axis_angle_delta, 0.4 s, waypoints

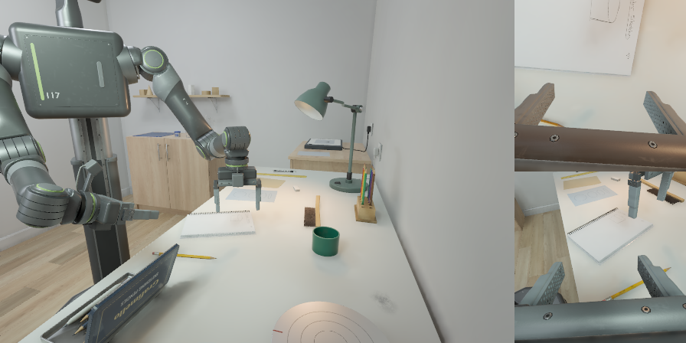R 481 119 139, -46 80 -38, 87 50 0, 90. L 474 389 95, 0 0 -100, 37 93 0, 110. Camera 1173 82 406, -85 45 -26, 47 88 0

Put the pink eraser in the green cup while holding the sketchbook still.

done
